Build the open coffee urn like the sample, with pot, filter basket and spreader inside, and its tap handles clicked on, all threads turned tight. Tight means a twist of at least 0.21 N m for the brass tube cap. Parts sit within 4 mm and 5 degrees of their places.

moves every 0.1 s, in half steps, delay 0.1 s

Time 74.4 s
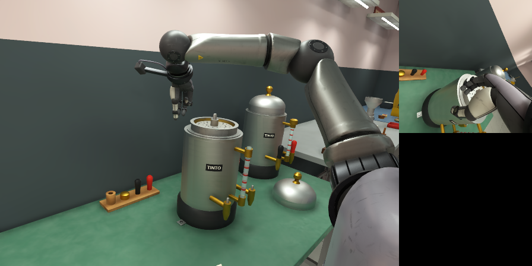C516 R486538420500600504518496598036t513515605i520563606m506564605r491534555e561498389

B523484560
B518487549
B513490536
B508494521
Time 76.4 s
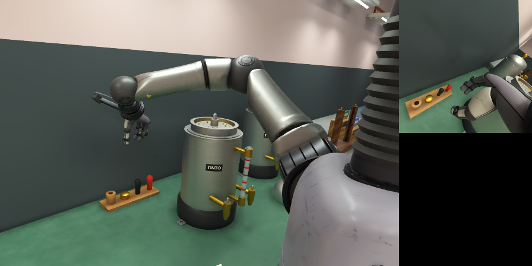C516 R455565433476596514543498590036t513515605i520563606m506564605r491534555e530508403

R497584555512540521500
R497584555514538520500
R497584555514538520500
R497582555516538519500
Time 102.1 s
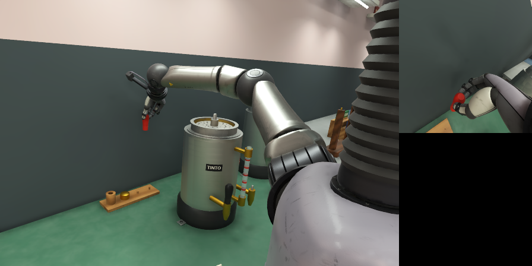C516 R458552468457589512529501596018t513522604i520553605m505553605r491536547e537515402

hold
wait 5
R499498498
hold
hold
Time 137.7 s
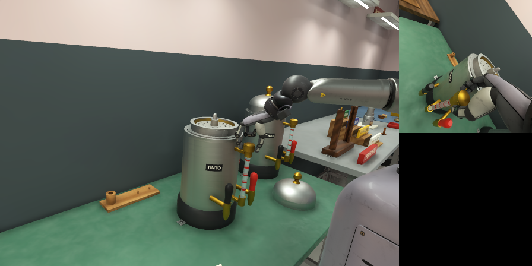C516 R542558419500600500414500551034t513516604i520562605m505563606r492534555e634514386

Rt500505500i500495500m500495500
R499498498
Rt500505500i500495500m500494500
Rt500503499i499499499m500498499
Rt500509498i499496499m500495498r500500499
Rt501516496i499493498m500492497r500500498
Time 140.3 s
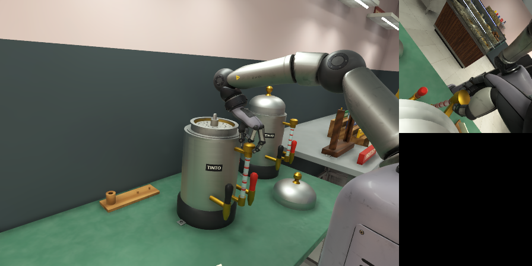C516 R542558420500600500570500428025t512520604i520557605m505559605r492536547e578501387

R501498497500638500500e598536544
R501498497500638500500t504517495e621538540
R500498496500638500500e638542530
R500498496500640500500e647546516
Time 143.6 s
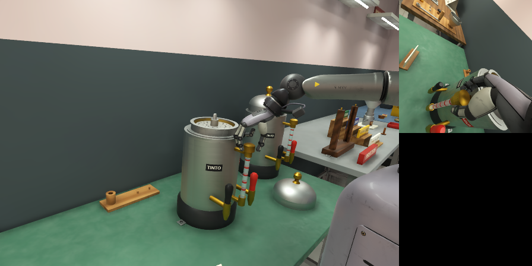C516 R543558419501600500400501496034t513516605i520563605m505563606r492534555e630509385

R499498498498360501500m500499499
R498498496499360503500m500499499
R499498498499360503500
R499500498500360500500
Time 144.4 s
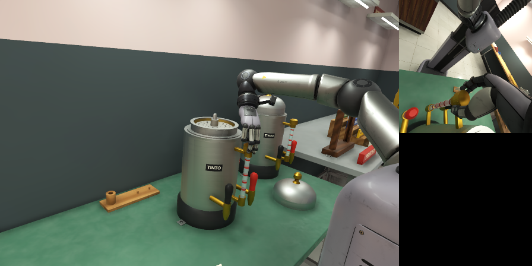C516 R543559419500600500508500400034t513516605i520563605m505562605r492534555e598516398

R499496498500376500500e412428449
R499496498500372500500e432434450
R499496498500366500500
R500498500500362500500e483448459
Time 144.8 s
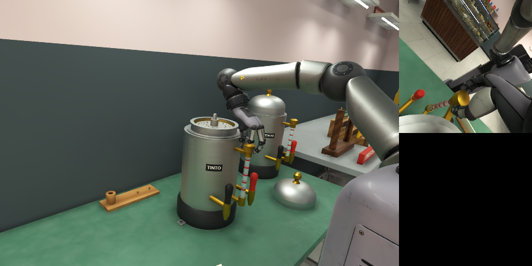C516 R542559419500600500573500431034t513516605i520563605m505562605r492534555e583507392

R500498500500360500500e497438451
R499498498499360498500
R498496496499362498500
R498498496499362498500
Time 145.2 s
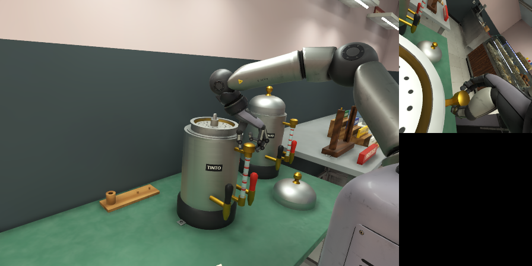C516 R542559420500600500600500505034t513516605i520563605m505562605r492534555e582498385

R498498496500362500500
R498498496500362500500
R497498495500362500500
R498498496500362500500
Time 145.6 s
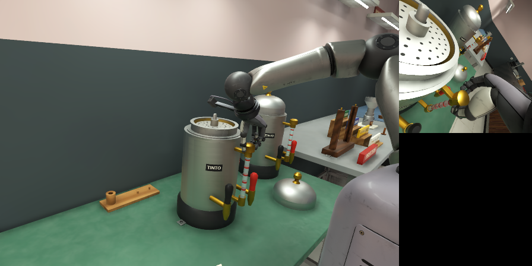C516 R542559420500600500565500576034t513516605i520563605m505562605r492534555e594493382

R498498496500362500500
R498498496500362500500
R499498494500362500500
R499498494500362500500
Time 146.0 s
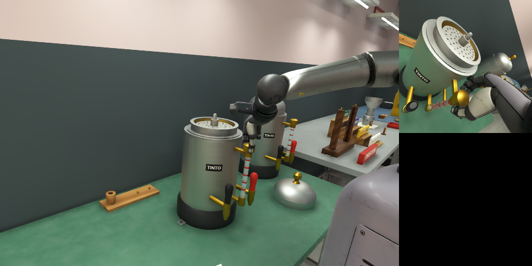C516 R542558419500600499491501600034t513516605i520563605m505562605r492534555e615497383

R500498496500362500500
R499498498503368501500
R500498500503402501500
R498498501503444501500
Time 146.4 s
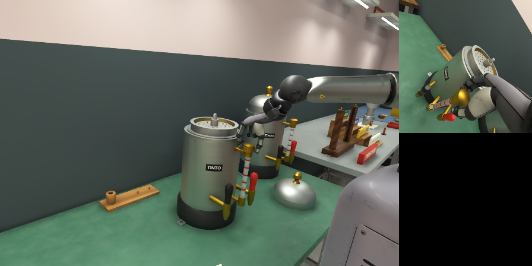C516 R542558419500600499423501564034t513516605i520563605m505563605r492534555e632510385

hold
hold
hold
hold
Rt500506500i500494500m500495500
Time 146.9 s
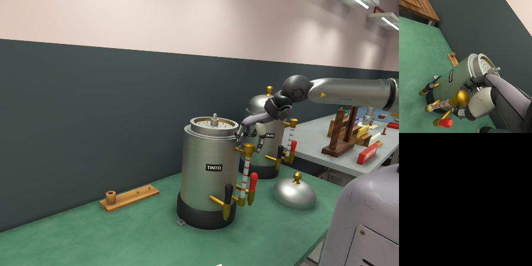C516 R542558419500600500414500551034t513516605i520563605m505563605r492534555e634514386

hold
Rt500506500i500494500m500495500
Rt500503499i499498499m500499499
Rt501510498i499495499m500496499r500500499
Rt501516496i499492498m500493498r500500497
R499498498500516500500t501518495i499491498m500492498
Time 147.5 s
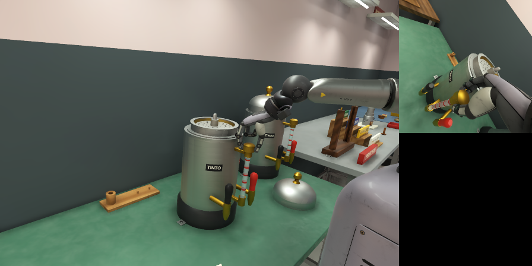C516 R542558419500600500414500551028t513519605i520559605m505560605r492534555e634514386

R499500498500554500500t501518495i499490498m500491497e487476495
R499500498500594500500r500500498
R499500498500622500500t501514497i498492498m499492498r500500498
R500498500500636500500i498492498r500500498
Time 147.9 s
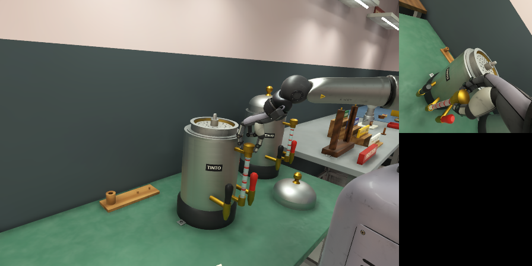C516 R542558419501600500429501570026t512521604i521558606m506560605r492534552e632511385

R500498500503640501500t502515496i498491498m499491497r500500498
R501498502502640499500t502517495i499490497r500500498
R501498502502640499500r500501498
R501498502502640499500t501517495r500501498
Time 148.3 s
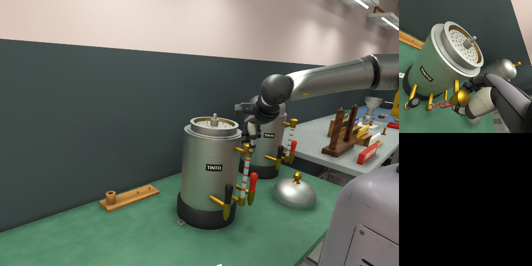C516 R542558419500600499500501600026t513520605i520558606m505559605r492534549e615497383

R502498499502640499500t501519495
R502498499502640499500r500501499
R502498499503638501500i498492499
R504498498502638499500r500501499e410518501
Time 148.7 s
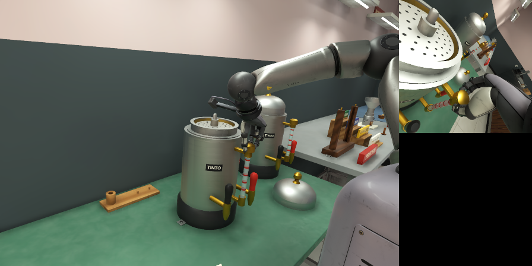C516 R542558419500600500572500569026t513519605i521557605m505558605r492535548e594493382

R504498498500638500500
R504498498500640500500e436530510
R503498496501640502500
R503498496502638499500
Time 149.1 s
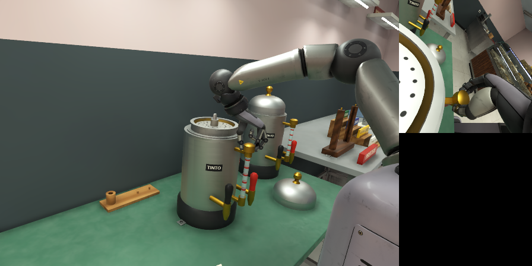C516 R542559420500600500600500495026t512519605i520557606m505558605r492536547e581497384

R503498496500638500500
R503498496500638500500e527534534
R503498496500638500500t504519495m500493498e562534541
R502498495500638500500t503515496i499495498m500495498e594538544
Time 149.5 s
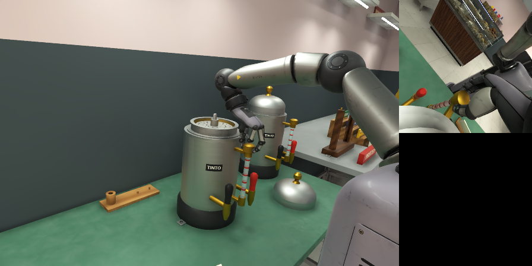C516 R542559420500600500566500425026t511519605i520557606m505558605r492536547e579502388

R500498496500638500500t504516496i499494498m500494498e617540542
R500498496500640500500t504518495i499492498m500493498e634542531
R500498496500640500500t504519495m500492498e645546520
R500498496500640500500i499491498e647550506
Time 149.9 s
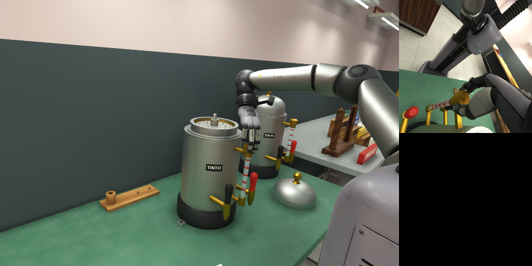C516 R542559419500600500492500400026t512520605i520558605m505559605r492536547e596509395

R500496496501640502500
R498496496503640501500m500491497e625518469
R498496496503640501500
R498498496501636502500
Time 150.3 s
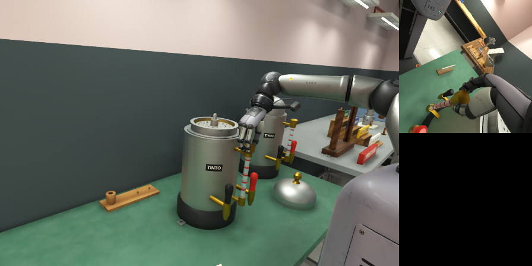C516 R542559419501600500422501438025t512521605i521558606m505560605r492536547e619514394

R498498496502626504500
R496498497504614503500e534440442
R498496496503586501500e509426445
R499496498503552501500
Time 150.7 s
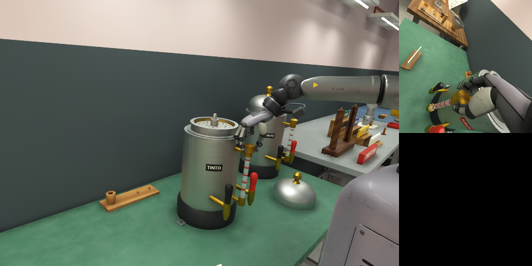C516 R542559419501600499400501508025t513521605i521558606m505560605r492536547e631511386

Rt503515496m500491497
Rt503517495i498490497
Rt502512497i498493498m500493498
hold
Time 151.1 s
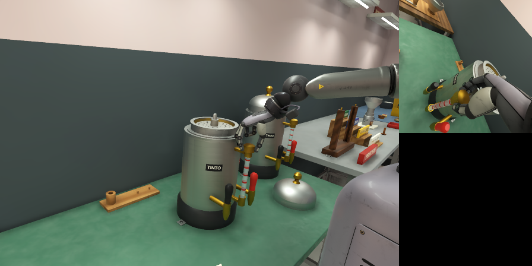C516 R542559419500600500405500530025t513521605i521558606m505559605r492536547e630503381

Rt501509498i499494499m500495499
Rt500503500i500498500m500498500
Rt500499500i500501500m500501500
Rt500498500i500502500m500502500
Rt500497500i500503500m500503500
Rt500497500i500503500m500503500
hold
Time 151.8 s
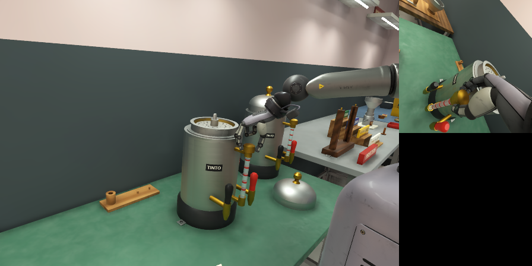C516 R542558419500600500405500530033t513517605i520562606m506563606r492536547e630503381

Rm500500499r500499503
Rr500498505
Rr500498506
Rr500499505
Ri500499499r500500504
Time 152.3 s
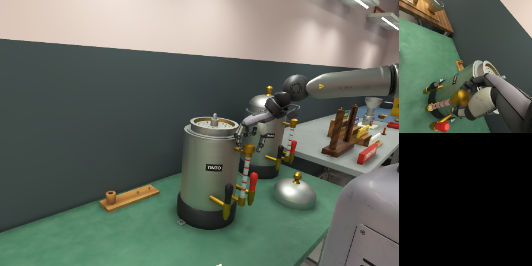C516 R542558419500600500405500530035t513516605i520563606m506563605r492534551e630503381

R499500498500490500500
R499500498500452500500
R501500497499408498500r500500501
R502500499499376498500
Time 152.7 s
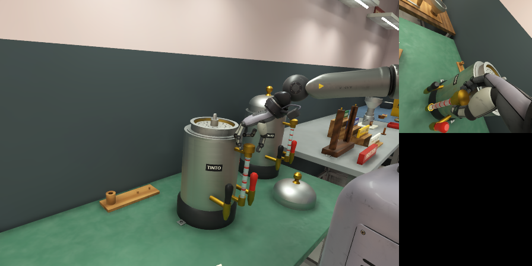C516 R542558419500600500403500523034t513516605i520562605m506563605r492534555e631505382

R500500500500364500500
R499500498499360503500m500499500
R499498498499360503500
R499498498498360501500
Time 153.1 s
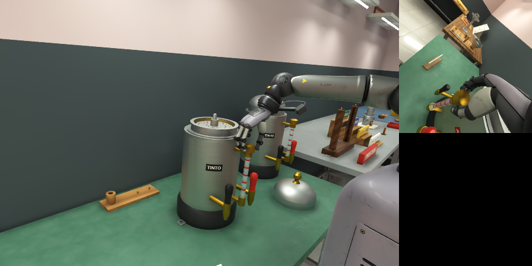C516 R543559419501600500412501452034t513516605i520562605m506563605r492534555e623513392

R499498498498360501500
R499498498500360500500
R499498498500362500500
R499500498500366500500e397488493
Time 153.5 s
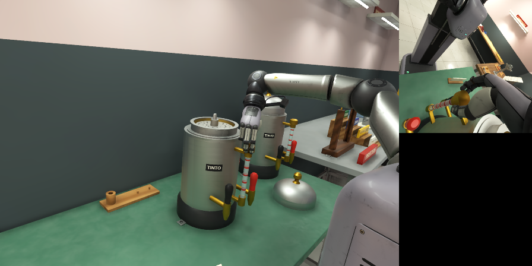C516 R543559419500600500475500403034t513516605i520562605m506563605r492534555e603515398

R499500498499370498500e399452468
R499498498499370498500e405430450
R499494498502366499500e430434451
R499494498500364500500
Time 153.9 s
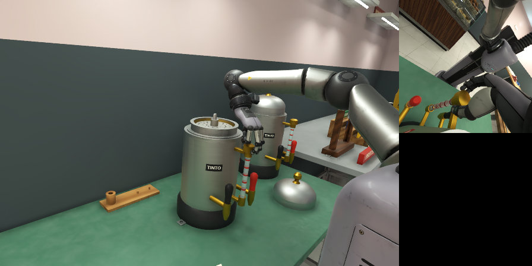C516 R542559419500600500549500413034t513516605i520562605m506563605r492534555e586510394

R500496500500362500500e479444455
R500498500499362498500e494438450
R499498498499360498500
R498498496499360498500
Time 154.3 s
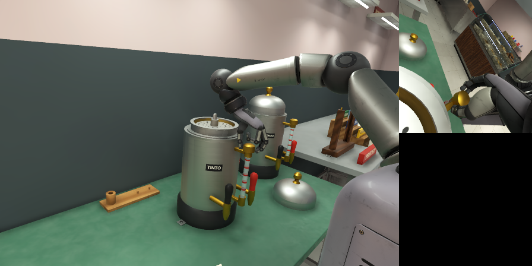C516 R542559420500600500597501474034t513516605i520562605m506563605r492534555e581500387

R498498496500360500500
R498498496500362500500
R498498496500362500500t499501499
R497496495500362500500
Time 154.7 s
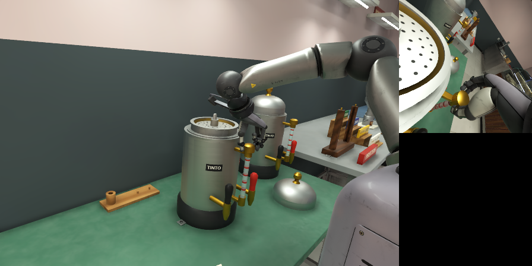C516 R542559420500600500585500553034t513515605i520562605m506563605r492534555e590494383

R497498495500362500500
R500498496500362500500
R500498496500362500500
R500498496500362500500
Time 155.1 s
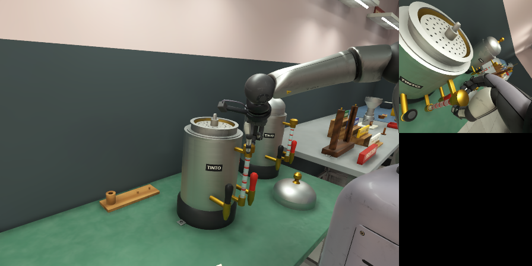C516 R542559419500600500521500598033t513516604i520562605m506563605r492534555e610495383

R498498496500362500500
R498498496502364499500
R499500498502368499500
R499498498503402501500
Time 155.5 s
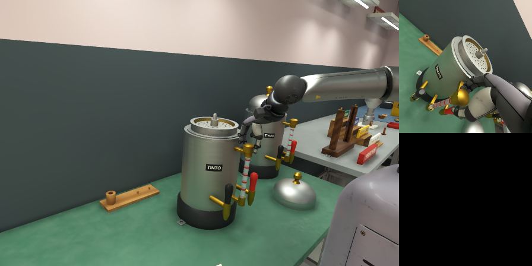C516 R542558419500600499444501583033t512517604i520562605m506563605r492534555e629507385

R500498500503444501500
R499498498501478502500
hold
hold
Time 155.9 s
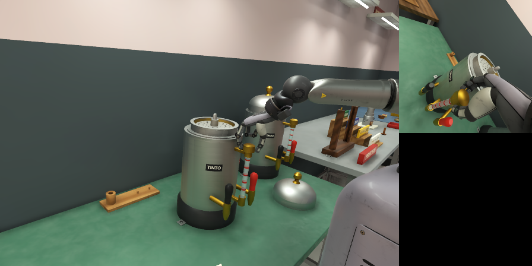C516 R542558419500600500414500552033t512517604i520562605m506563605r492534555e634515386

hold
Rt500505500i500494500m500494500
Rt500511500i500489500m500488500
Ri499489500m500501500
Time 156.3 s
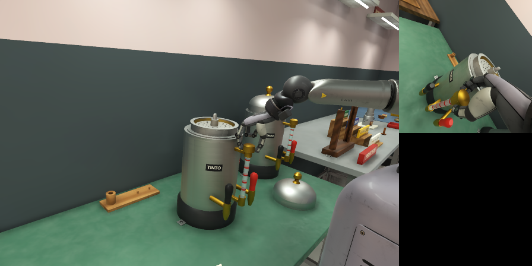C516 R542558419500600500414500551030t513519604i521560605m506562606r492534555e634515386

Rt500502500i499500500m500498499
R501500497t501512497i498497498m499494497r500500498
Rt502520493i498492496m499488495
R499500498502516499500t502517494m499490496r500500497
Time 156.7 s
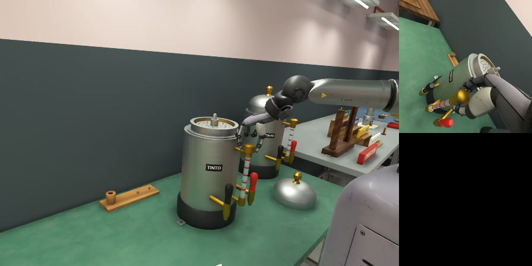C516 R542558419500600500414500551026t512521604i520559605m505561605r492534555e634515386

R499500498501556497500t502519494i499488497m500487496
R497498499499596498500t502519494r500500498e463448493
R498498501500622500500t502521493i498487497m500487496r500500498
R498498501501630502500t502522493m500486496r500500498
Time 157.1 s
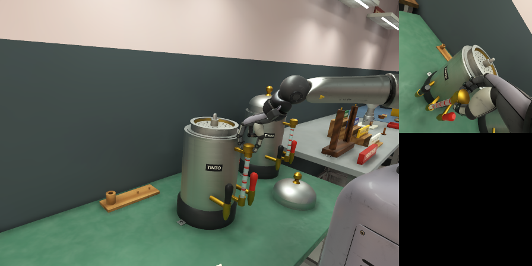C516 R542559419501600499436501577025t512522604i521558605m505560605r492534552e632511385

R500498500503634501500r500500498
R501498502503634501500m500487496r500500498
R501498502502634499500
R503498501502634499500t502523492r500501498
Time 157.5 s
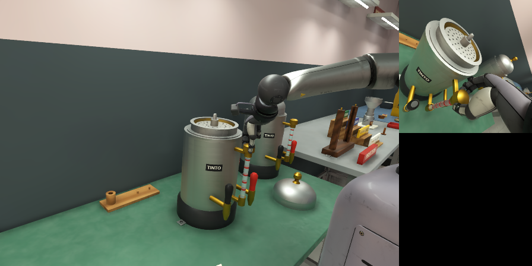C516 R542559419500600500507500600025t513521604i520558605m506559605r492534549e616498384

R503498501502634499500
R503498501502634499500
R502498499500634500500
R504500498500634500500i498490497m499490496r500501499e408514502
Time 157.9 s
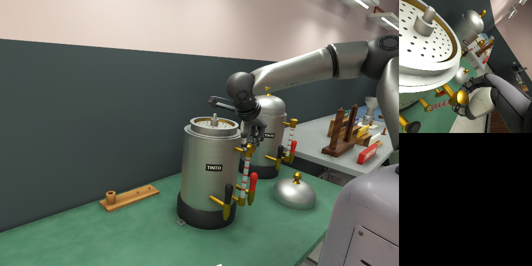C516 R542559419500600500575500566025t513520604i520557605m506558605r492535548e596493383

R504498498501634502500e418516499
R504498498500634500500
R504498498501634502500
R504498498501634502500t502525491
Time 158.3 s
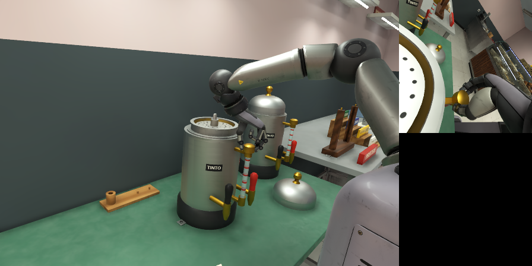C516 R542559420500600500600500495025t512520604i520557605m505558605r492536547e582496383

R505498496500634500500
R505498496500634500500
R504498494498634501500e540532537
R502498495499618503500t508525492m500489496e558532539
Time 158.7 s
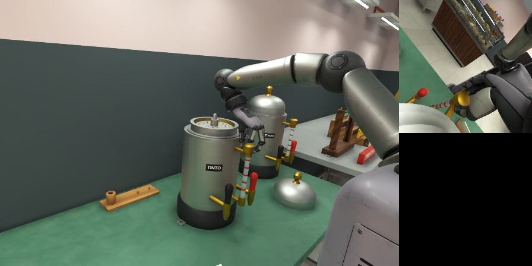C516 R543559420501600501568500427024t506520604i520556605m505559605r492536547e578502387

R499496494499580503500
Rt514525492
hold
Rt517525492
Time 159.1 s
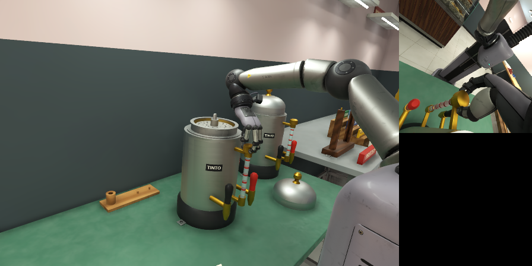C516 R542559419501600500531500405023t503521603i520556605m505558605r492536547e585506392

hold
R504498498t516521494i498492498m500492497
Rt507509499i499496499m500496499
Rt499500500i500501500m500501500
Rt500498500i500502500m500502500
Rt501498500i500503500m500503500
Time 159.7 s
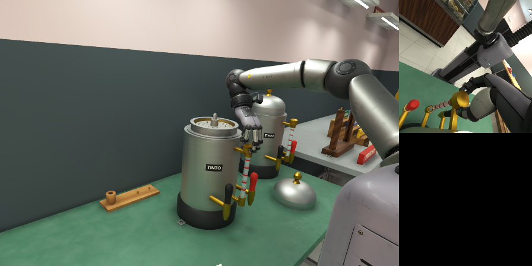C516 R542559419501600500530500405026t501519603i521557605m505558605r492536547e586506392

R500498500t502497500i500504500m500504500
Ri500502500
Ri500501500
Rt504498500i500501500r500499503
R499500498t506499501i500502500r500498505
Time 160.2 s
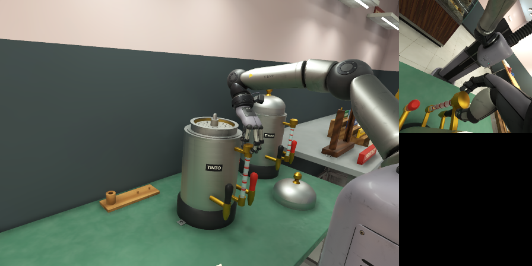C516 R543559419500600500530500405033t503516603i521560605m505563605r492536547e586506392

R499502498500498500500t507500501r500498506
R499502498500468500500t506501501r500499505
R499502498500428500500
R497500499500396500500r500500502
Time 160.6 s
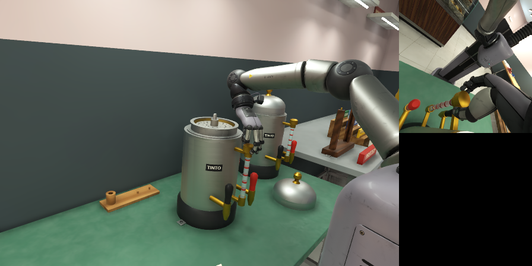C516 R543559419500600500533500406034t510515604i521562605m505563605r492534553e586506392

R496498497500380500500t501500500
R496498497500376500500r500500501
R498496496500376500500e491456467
R499496498502376499500e498442454
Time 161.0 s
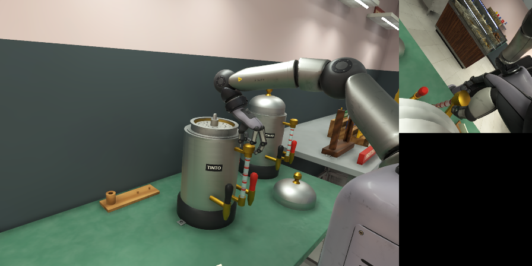C516 R542559420500600500583500444034t512516604i521562605m505563605r492534555e581505390

R499496498501376497500
R498498496499376498500
R499498498499376498500
R499498498500376500500
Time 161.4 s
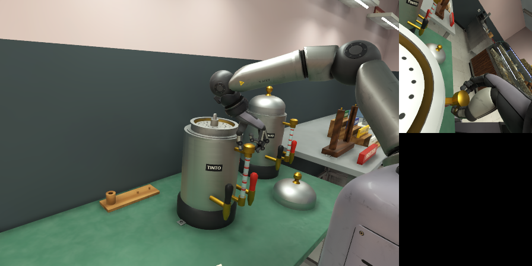C516 R542559420500600500599500513034t512516604i521562605m505563605r492534555e583496384

R498498496500376500500
R497498495500376500500
R497498495500378500500
R498498496500408500500
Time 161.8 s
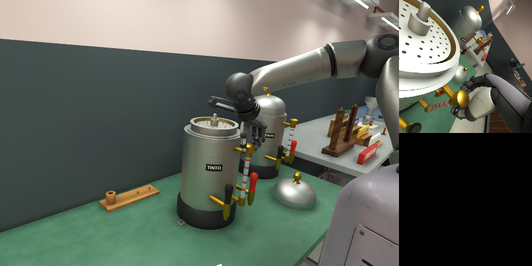C516 R542559419500600500565500576035t512515604i521562605m505563605r492534555e596492382

R498498496500448500500
hold
hold
hold
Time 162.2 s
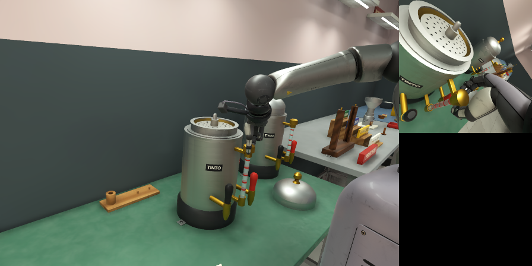C516 R542559419500600500530500596035t512515604i521562605m505563605r492534555e607494382

hold
hold
Rt500503500i499499500m500498500
Rt500511500i499490500m500490500
